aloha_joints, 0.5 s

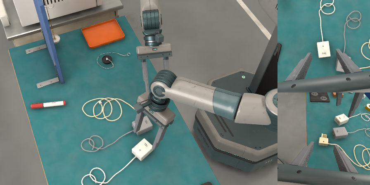R joints 72 29 -85 99 -100 44 -9, 642 58 81, 18 68 -71, 97 -25 0, 66. L joints 86 32 -92 79 -107 80 -109, 768 242 92, 24 10 -96, 37 -93 0, 80. Torso joints 686. Camera 1038 789 1254, -23 -52 -82, -92 39 1
[1.500, 0.563, -1.604, 1.386, -1.873, 1.397, -1.898, 0.62, 1.262, 0.513, -1.489, 1.726, -1.741, 0.760, -0.159, 0.52, 0.686]

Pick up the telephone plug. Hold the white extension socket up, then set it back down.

[1.471, 0.551, -1.610, 1.340, -1.878, 1.365, -1.933, 0.62, 1.241, 0.471, -1.497, 1.680, -1.761, 0.745, -0.164, 0.52, 0.686]
